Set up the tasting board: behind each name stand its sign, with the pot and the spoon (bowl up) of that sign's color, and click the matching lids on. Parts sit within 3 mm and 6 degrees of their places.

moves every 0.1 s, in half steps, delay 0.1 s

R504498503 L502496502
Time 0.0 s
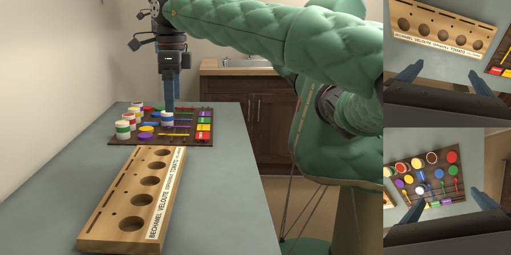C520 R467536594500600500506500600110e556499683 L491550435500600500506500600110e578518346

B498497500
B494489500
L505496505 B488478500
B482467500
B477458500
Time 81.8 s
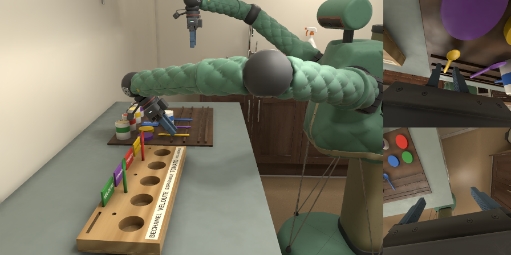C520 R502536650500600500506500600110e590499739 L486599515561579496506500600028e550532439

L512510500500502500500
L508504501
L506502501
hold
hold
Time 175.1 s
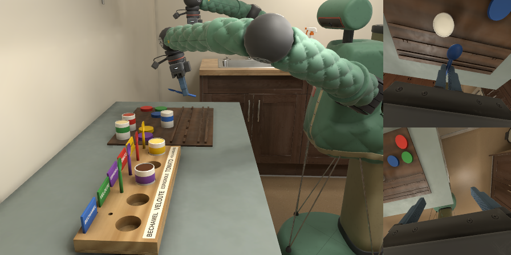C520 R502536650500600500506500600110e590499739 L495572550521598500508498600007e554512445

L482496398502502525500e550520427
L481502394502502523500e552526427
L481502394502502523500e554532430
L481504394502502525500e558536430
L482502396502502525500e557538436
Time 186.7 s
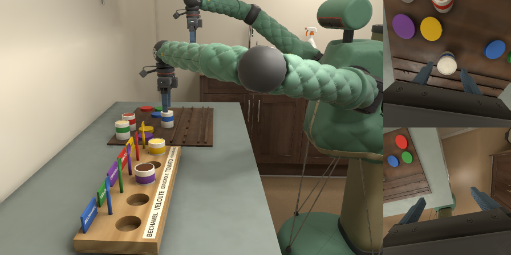C520 R502536650500600500506500600110e590499739 L476587548499600500506500600066e548531443

L501526496e491512507
L500524498
L502520498
L502514498
L502506498
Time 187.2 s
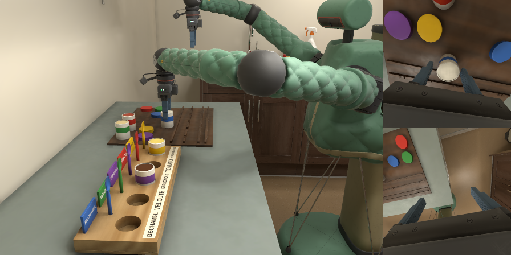C520 R502536650500600500506500600110e590499739 L476594548499600500506500600066e547532443

L502502500
L502498500500500500480
hold
hold
hold
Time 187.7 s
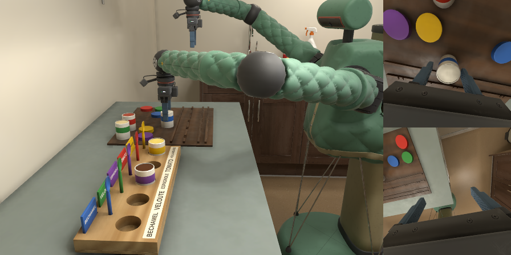C520 R502536650500600500506500600110e590499739 L476595548500600500506500600050e547533443

hold
L502494498
L502486498
L501468492
L503450482
L503428470e511478496
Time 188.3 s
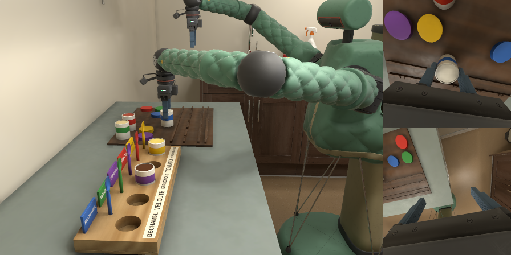C520 R502536650500600500506500600110e590499739 L476592547500600500506500600049e548532443

L502412462e518472491
L500410449e521476485
L500418437e524484480
L498438423e527494472
L499456407e532504463
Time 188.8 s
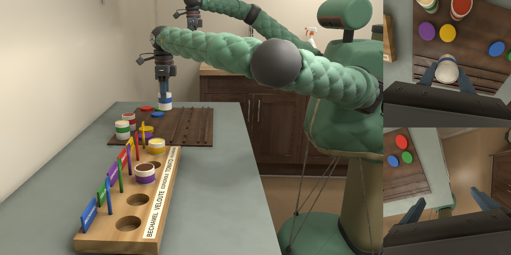C520 R502536650500600500506500600110e590499739 L476571535499600500506500600049e555525436

L498472398e535512459
L499484394e537518457
L498488388e537520457
L498488390e534518463
L497488392e534516467
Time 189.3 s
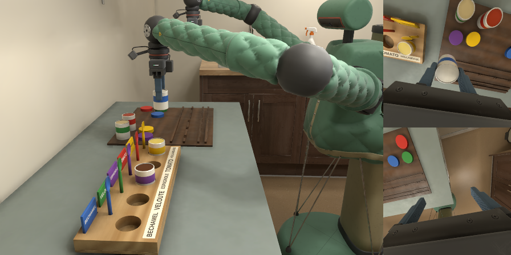C520 R502536650500600500506500600110e590499739 L474565507500600500506500600049e568528423

L499488391e533518469
L497484392e529520472
L497486392e526516476
L499488392e528510478
L499488392
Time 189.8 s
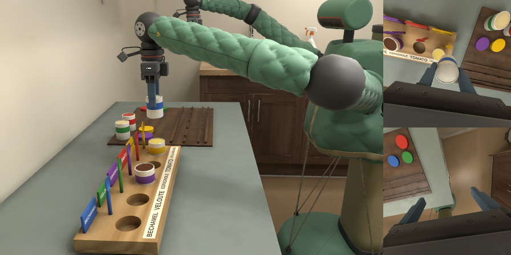C520 R502536650500600500506500600110e590499739 L473562477500600500506500600049e580532412

L497486392
L498486390
L498486390e514508490
L499486391e513504492
L499486394e507504495
